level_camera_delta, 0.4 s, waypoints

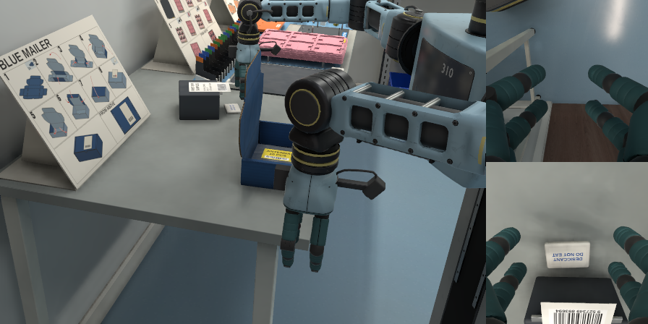R 31 525 1435, 0 100 0, 15 0 -99, 80, tips 18 -48 131, 19 48 131, -19 48 131, -19 -48 131. L 104 450 597, 0 100 1, -22 1 -97, 36, tips 19 26 131, 19 -26 131, -19 -27 131, -19 26 131. Base. Camera 592, 2 47 88, 100 -4 0

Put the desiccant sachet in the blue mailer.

R488552498500500501499t500500500i500500500m500500500r500500500 L499500499500500500501t500499500i500500500m500500500r500500500 B500500500
